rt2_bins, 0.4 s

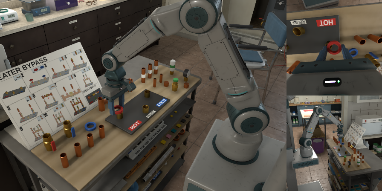R 529 96 89, 0 0 -100, 10 99 0, 47. Base. Camera 55 705 696, 41 -71 -58, -86 -51 2

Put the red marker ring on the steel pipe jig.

0 133 113 117 128 128 128 170 128 128 128
